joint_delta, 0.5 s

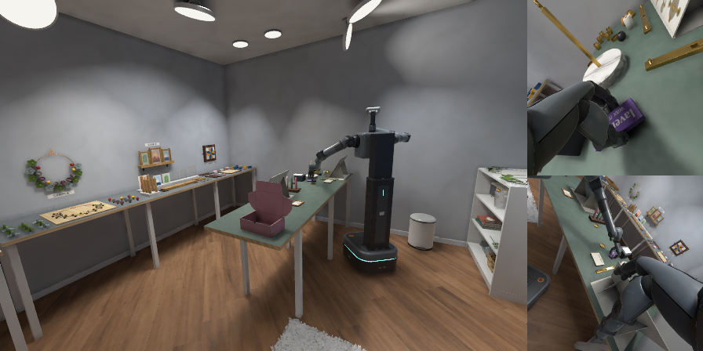R joints 45 80 -25 122 116 -73 -34, 480 -172 387, 3 1 -100, 8 100 1, 96, tips 16 -13 122, 29 106 123, 6 107 124, -18 107 121. L joints 13 64 -41 86 53 -26 15, 560 426 17, 2 1 -100, -98 19 -1, 43, tips 17 -16 123, 26 -76 124, 6 -75 124, -15 -75 121. Torso joints 758. Base. Camera -1975 1324 649, 97 -12 -20, -13 -99 -4

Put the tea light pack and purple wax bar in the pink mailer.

R499501501500500500500500t500500500i500500500m500499500r500500500 L490543522555509475521485t501487498i499507499m500505499r500503499 B500500500
